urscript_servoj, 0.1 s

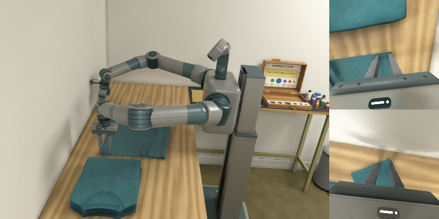R joints 98 29 -114 65 -79 68 -150, 790 -272 16, 14 1 -99, 6 -100 0, 36. L joints 101 36 -113 94 -82 73 -32, 644 223 18, 0 0 -100, 100 6 0, 33. Torso joints 601. Base. Camera 294 1627 977, 3 -90 -44, -100 -6 6
servoj([1.7051, 0.5081, -1.9929, 1.1289, -1.3767, 1.1825, -2.6171]) # right
rq_move(183) # right
servoj([1.7617, 0.6365, -1.9703, 1.6471, -1.4341, 1.2740, -0.5515]) # left
rq_move(189) # left
set_torso([0.601])
set_base([0.000, 0.000, 0.0000])

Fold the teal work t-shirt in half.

servoj([1.6997, 0.5061, -1.9936, 1.1256, -1.3778, 1.1787, -2.6178]) # right
servoj([1.7580, 0.6326, -1.9701, 1.6409, -1.4340, 1.2727, -0.5537]) # left
set_base([0.000, 0.000, 0.0002])
